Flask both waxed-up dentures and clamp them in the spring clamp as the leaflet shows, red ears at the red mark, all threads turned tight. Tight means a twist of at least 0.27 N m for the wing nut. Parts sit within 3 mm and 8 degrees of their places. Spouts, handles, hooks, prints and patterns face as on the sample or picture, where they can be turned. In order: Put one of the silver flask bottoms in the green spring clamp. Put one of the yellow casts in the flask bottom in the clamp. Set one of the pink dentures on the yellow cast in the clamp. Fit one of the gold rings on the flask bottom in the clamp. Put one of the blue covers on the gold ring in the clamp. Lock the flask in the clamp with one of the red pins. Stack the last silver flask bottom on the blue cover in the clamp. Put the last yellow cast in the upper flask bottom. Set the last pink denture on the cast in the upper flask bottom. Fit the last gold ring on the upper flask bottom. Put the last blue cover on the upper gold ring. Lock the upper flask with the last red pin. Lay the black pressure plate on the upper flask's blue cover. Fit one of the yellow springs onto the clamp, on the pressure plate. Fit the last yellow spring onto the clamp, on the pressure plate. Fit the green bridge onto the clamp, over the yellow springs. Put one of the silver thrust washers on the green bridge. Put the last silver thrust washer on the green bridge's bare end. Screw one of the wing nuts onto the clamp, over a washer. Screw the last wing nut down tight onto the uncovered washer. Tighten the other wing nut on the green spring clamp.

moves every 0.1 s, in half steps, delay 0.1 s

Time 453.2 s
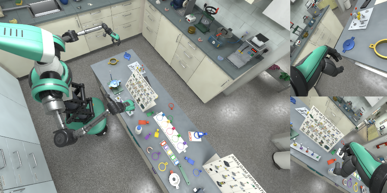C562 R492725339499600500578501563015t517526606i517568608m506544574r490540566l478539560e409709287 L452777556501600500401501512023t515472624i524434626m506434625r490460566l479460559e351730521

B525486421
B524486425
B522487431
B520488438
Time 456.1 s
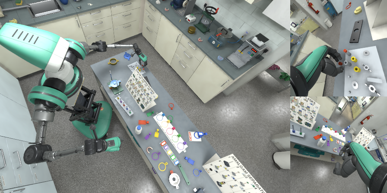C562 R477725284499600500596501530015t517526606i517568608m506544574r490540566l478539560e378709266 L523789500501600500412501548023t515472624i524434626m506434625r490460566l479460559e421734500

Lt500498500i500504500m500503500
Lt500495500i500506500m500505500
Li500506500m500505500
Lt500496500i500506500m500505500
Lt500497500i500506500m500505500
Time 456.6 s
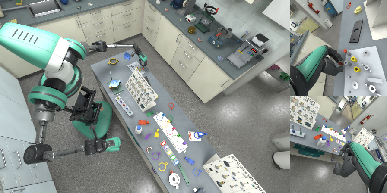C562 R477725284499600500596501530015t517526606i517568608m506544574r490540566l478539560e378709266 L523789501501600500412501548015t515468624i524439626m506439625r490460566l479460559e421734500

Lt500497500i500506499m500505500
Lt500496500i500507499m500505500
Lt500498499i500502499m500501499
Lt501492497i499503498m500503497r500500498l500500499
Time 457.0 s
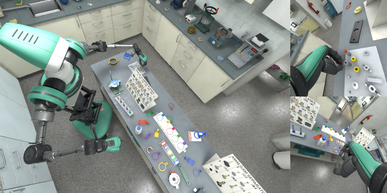C562 R477725284499600500596501530015t517526606i517568608m506544574r490540566l478539560e378709266 L523788501501600500412501548007t515466625i524446625m506443626r490460566l479460559e421734500

Lt502485494i498505497m500506496r500500497l500500497
Lt502484494i498507497m500507496
Lt501486495r500500497l501500497
Lt500492498i499505499m499505498r500500497
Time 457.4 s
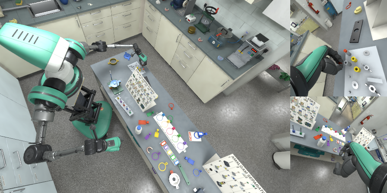C562 R477725284499600500596501530015t517526606i517568608m506544574r490540566l478539560e378709266 L523789501501600500412501548004t516463623i524446625m507443625r490460563l479460557e421734500

Ll501499498
Lr500500497l500500498
L500496500t500490497i499505498m500506498l500500498
L500478500500502500500
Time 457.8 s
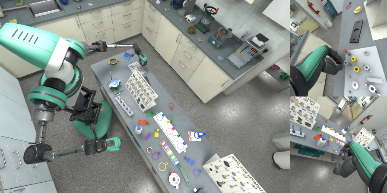C562 R477725284499600500596501530015t517526606i517568608m506544574r490540566l478539560e378709266 L523789501501600500412501548004t515464624i524447625m506444625r490460560l479460554e421734500

L498456500500506500500i499505498r500499498l500499498
L489426491500520500500
L475408476500534500500
L447414450500546500500t501489496r500499499l500499499
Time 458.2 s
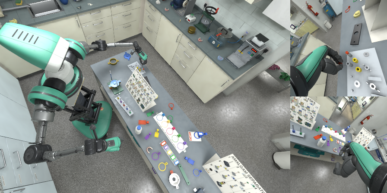C562 R477725284499600500596501530015t517526606i517568608m506544574r490540566l478539560e378709266 L522780500501600500415501553004t515464624i524447625m506444625r490459558l479459552e420732502

L421436427500552500500t501487496i498506498m500507497
L403456412500554500500t501486495m500508496
L400464409500552500500t501485495i498507497r499499499e448478537
L398470407500550502500m499509496
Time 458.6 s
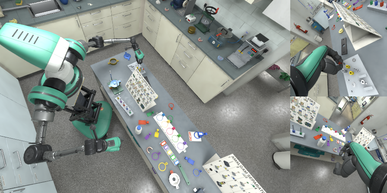C562 R477725284499600500596501530015t517526606i517568608m506544574r490540566l478539560e378709266 L505765484502600501442501581003t515464624i524447625m507444625r490459557l478458551e409727511

L398476405500550502500r500499499
L398484403498552502500
L398488403498552502500
L396494405498550502500
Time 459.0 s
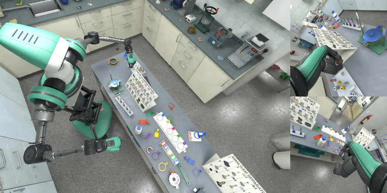C562 R477725284499600500596501530015t517526606i517568608m506544574r490540566l478539560e378709266 L487761467502600501469500595003t515463624i524447625m506444625r490458556l478458551e403723515

L396502405498550500500
L396508403498552500500
L398514403500550502500
L402518407500548502500
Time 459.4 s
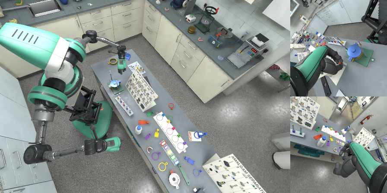C562 R477725284499600500596501530015t517526606i517568608m506544574r490540566l478539560e378709266 L466761448503600500505500600003t515463624i524447625m506444625r490458556l478458551e400722516

L405522412498546502500
L421524427498540500500
L439526444498530500500
L464528468498516500500
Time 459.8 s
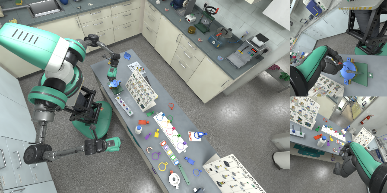C562 R477725284499600500596501530015t517526606i517568608m506544574r490540566l478539560e378709266 L447765430503600499536500593003t515463624i524447625m506444625r490458556l478458551e402730512

L483526485500508502500t500491497i499504499m500506497
L496518496
L500506500500500500500t499491497
hold
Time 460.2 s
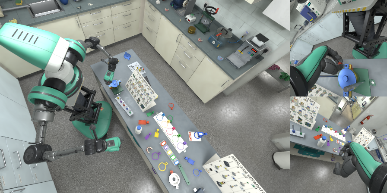C562 R477725284499600500596500530015t517526606i517568608m506544574r490540566l478539560e378709266 L442770426502600499544500590004t515464624i524447625m506444625r490458556l478458551e403734510

hold
L500500500
hold
Lt500489497i499505498
Lm500507497
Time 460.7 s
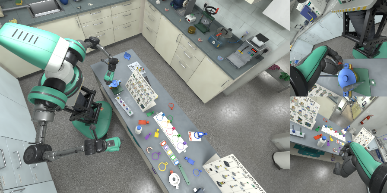C562 R477725284499600500596500530015t517526606i517568608m506544574r490540566l478539560e378709266 L442770426502600499543500590004t515464624i524447625m506444625r490458556l478458551e403734510

L500502500500500504500t500488496
L502506498499500510500
L502510498501500510500i498505498
L502512498502500506500t500488496m499508496
